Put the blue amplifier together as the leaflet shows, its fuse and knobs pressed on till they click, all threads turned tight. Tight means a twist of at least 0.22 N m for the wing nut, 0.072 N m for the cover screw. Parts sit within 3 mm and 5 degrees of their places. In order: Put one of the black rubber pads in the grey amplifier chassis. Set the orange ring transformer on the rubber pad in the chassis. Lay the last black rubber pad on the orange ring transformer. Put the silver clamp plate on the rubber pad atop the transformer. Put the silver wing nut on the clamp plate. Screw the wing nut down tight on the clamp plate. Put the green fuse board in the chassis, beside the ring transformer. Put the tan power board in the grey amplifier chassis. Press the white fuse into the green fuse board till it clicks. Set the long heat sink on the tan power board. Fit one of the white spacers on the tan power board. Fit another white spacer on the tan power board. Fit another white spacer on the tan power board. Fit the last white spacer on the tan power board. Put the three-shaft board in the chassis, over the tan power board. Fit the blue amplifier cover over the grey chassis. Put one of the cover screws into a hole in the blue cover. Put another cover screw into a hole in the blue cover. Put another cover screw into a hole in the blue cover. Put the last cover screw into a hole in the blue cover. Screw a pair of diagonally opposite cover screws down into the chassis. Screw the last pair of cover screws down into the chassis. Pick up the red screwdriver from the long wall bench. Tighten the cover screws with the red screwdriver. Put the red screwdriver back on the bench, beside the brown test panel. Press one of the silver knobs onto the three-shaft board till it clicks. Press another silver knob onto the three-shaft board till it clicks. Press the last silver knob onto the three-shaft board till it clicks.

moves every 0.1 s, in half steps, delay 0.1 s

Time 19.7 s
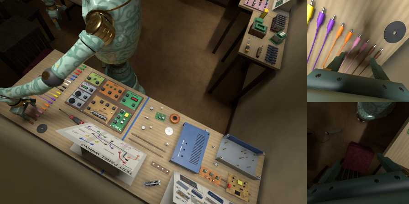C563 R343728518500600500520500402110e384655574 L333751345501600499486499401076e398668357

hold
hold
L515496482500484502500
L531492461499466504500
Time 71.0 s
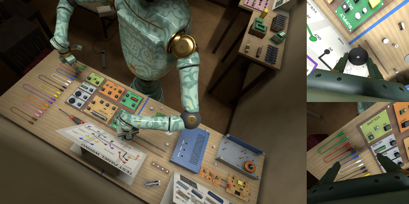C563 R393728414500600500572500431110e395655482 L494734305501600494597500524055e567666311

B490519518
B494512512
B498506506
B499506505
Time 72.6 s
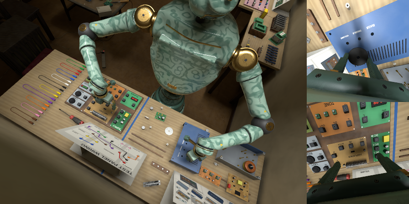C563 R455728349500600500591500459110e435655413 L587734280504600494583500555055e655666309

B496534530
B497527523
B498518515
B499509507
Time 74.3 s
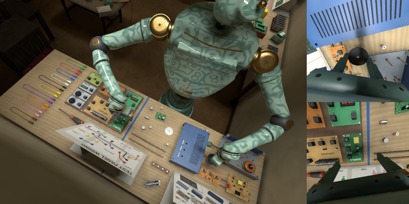C563 R474728335500600500594500467110e447655399 L612741278504600495578500562055e672669313

L517456497500524500500
L546458490500546500500
L580470485500564500500
L598482482500574500500
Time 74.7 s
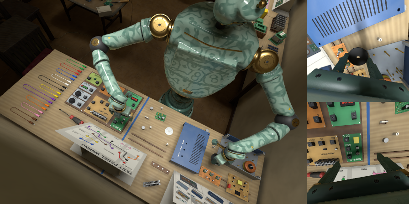C563 R474728335500600500594500467110e447655399 L619733276503600494591500541055e681662316

L605492481500576500500
L605498479500578500500
L603500479500578498500
L605498481500578498500
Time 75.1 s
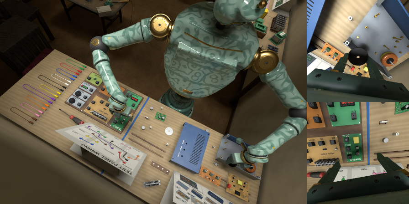C563 R474728335500600500594500467110e447655399 L641732272499600494599500485055e693654323

L605500481498576500500
L596508482498572500500
L584516484498566498500
L559526490500552498500
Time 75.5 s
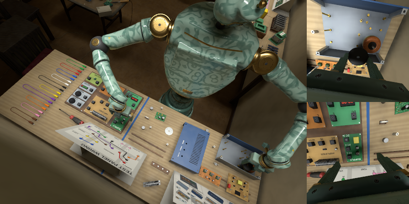C563 R475728335500600500594500467110e447655399 L662733268496600495577500436055e698649328

L533532496500538500500
L513522498498520500500
hold
hold
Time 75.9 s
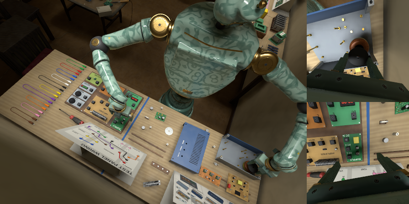C563 R475728335500600500594500467110e447655399 L669739267495600496560500420055e698651328

hold
L509502508
L516506513500502500500
L512504510
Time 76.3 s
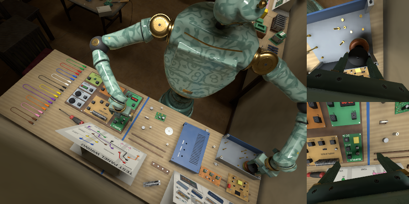C563 R474728335500600500594500467110e447655399 L670739268495600496560499420055e699650329

hold
hold
hold
hold
hold
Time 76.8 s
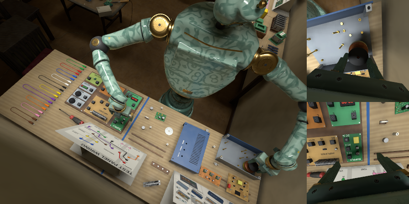C563 R475728335500600500594500467110e447655399 L671739269495600496560500420055e699650329

L502500500
hold
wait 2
L502500500502500500500
L502504500
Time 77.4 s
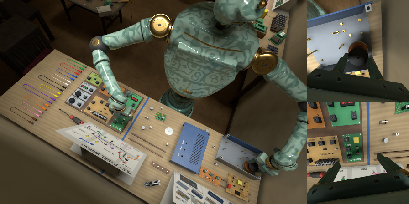C563 R474728335500600500594500467110e447655399 L671739269495600496560500420055e699650329

L500506500
L500506502
L500506502
L500506500
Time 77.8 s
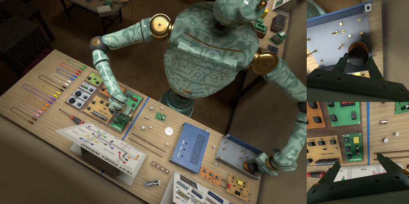C563 R474728335500600500594500467110e447655399 L671741269495600497560500420055e698651329

L500506500
L500506500
hold
hold
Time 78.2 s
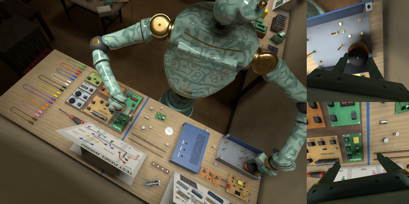C563 R474728335500600500594500467110e447655399 L671742269495600497560500420055e698652329

hold
L500506500
L500512502
L500514502
L500514500
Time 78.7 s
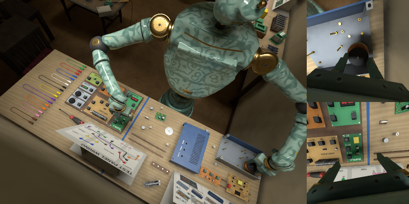C563 R474728335500600500594500467110e447655399 L671744269495600497559500420055e697653329

L500512500
L500510500
hold
hold
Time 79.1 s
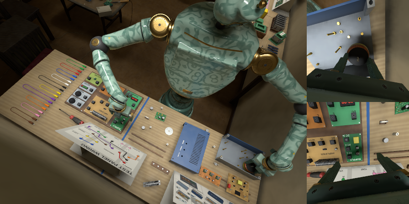C563 R474728335500600500594500467110e447655399 L671746269495600497560500420055e696654328

hold
L500502502502500500515
hold
hold
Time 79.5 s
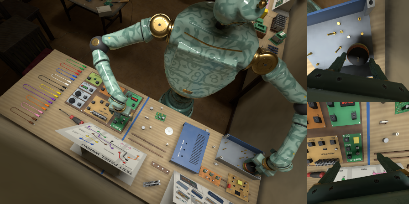C563 R474728335500600500594500467110e447655399 L671746269495600497560501420070e696654328

hold
hold
hold
L500488500
L500466500
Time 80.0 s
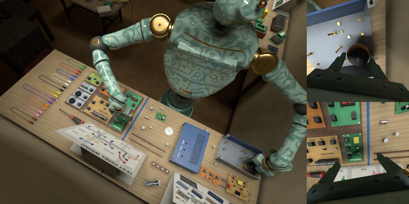C563 R475728335500600500594500467110e447655399 L671746269495600498560501420070e697654328

L489444504
L469434515
L443446527
L421472537
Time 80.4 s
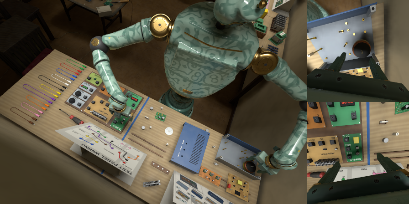C563 R474728335500600500594500467110e447655399 L665734272495600497560500420070e700648330

L409492543
L405500547502500498500
L405502547
L405504545
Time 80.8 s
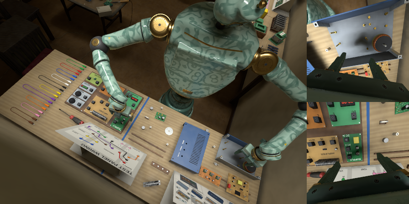C563 R474728335500600500594500467110e447655399 L645733281496600497560500420070e697652328

L405504545502500500500
L405502547502500498500
L407502547
L407502545e450538469
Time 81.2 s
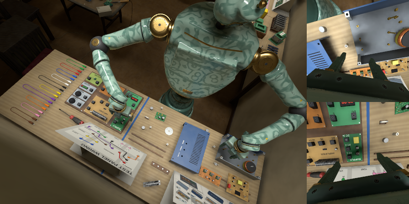C563 R474728335500600500594500467110e447655399 L624734291497600498560500420070e689660323

L405502545502500500500
L405502545
L407502545502500498500
L407502547
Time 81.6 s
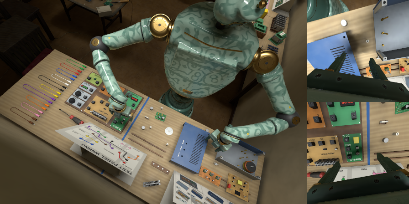C563 R474728335500600500594500467110e447655399 L604734300498600499560500420070e676669316

L405502547
L405502545
L407502545500502498500
L407502545
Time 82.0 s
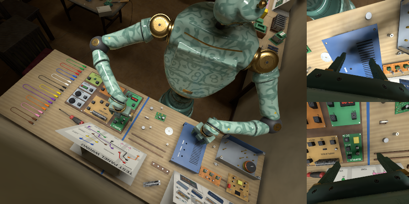C563 R474728335500600500594500467110e447655399 L584735310499600499560500420070e657676311

L407500545502500500500
L407502547
L409510545500500500500
L411524544500500498500e407526521
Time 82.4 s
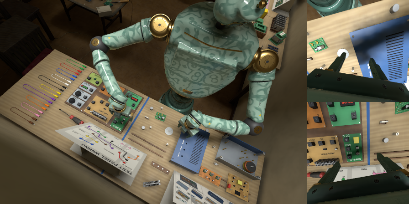C563 R474728335500600500594500467110e447655399 L564736319500600500560500420070e636681310

L427540534
L451560524
L475564514
L491554507
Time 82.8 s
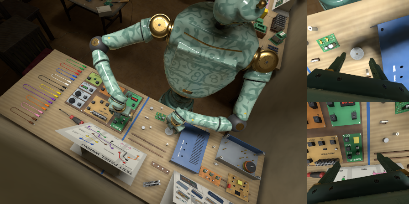C563 R474728335500600500594500467110e447655399 L552747325501600500560499420070e623687317

L500536502
L502516500
hold
L502500500502500500500
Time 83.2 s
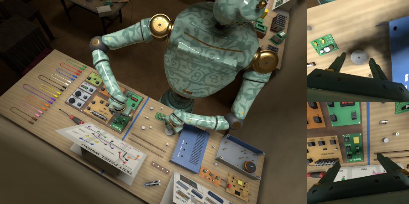C563 R474728335500600500594500467110e447655399 L552752325500600500560500420070e623688319

hold
L500500500500500500500
L499506496
L496520489
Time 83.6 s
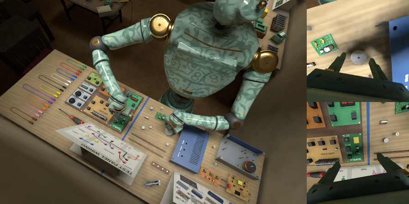C563 R474728335500600500594500467110e447655399 L552752325500600500560500420070e623688319

L496526487
L499522494
L500512498
hold
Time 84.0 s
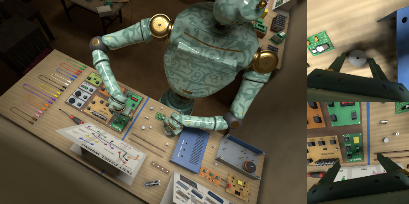C563 R474728335500600500594500467110e447655399 L551757323501600501560500420070e622689320

L500500500
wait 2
L500500500500500502497
hold
L500500500500500500500
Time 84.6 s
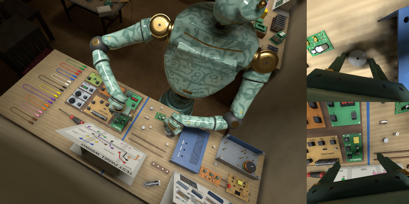C563 R474728335500600500594500467110e447655399 L551757323500600500560500420067e622689320

L500500500500500500497
L500500500500500500500
L502500502500500500497
hold
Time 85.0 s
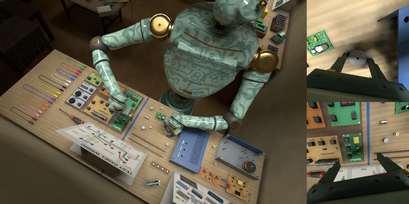C563 R474728335500600500594500467110e447655399 L551757323500600500560500420061e622689320

L500500500500500500497
L500500500
L500500500500500500497
hold
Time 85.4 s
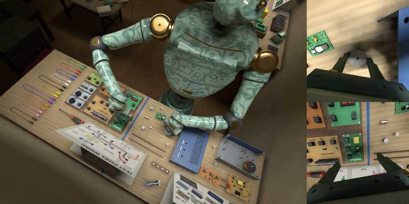C563 R474728335500600500594500467110e447655399 L551757323500600500560500420055e622689320

L500500500500500500497
hold
L500500502500500500497
hold
hold
L502500500
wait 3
L500494500
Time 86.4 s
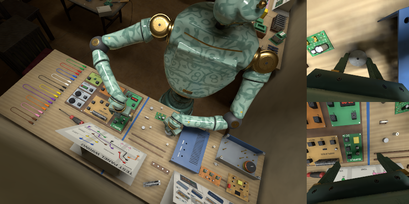C563 R474728335500600500594500467110e447655399 L551757323500600500560500420053e622689320

L500484500
L500464500
L500442500500498500500
L511426496500496500500
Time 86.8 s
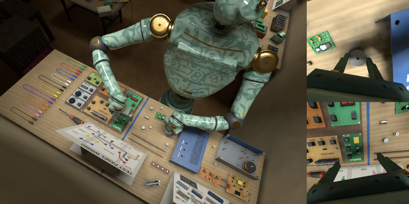C563 R474728335500600500594500467110e447655399 L551750323500600500560500420053e623687318

L531416487500496500500
L555426477502496500500
L579450465502494498500
L592476459500494498500
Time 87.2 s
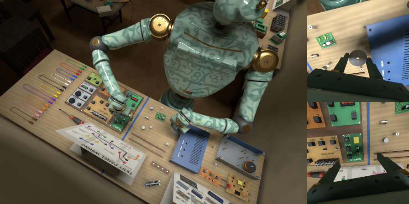C563 R474728335500600500594500467110e447655399 L562735318500600500563500422053e634681311

L597490456500494498500
L601496456500494498500
L601496456500494500500
L598498458500494500500e596478518
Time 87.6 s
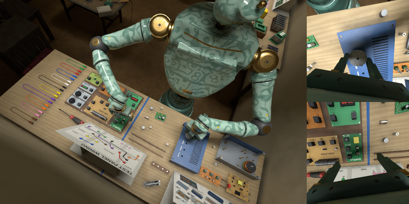C563 R474728335500600500594500467110e447655399 L583734309500600500566500425053e655676310

L599498456500494500500e589476523
L599498456500494498500
L599496456500496498500
L599496456500496500500
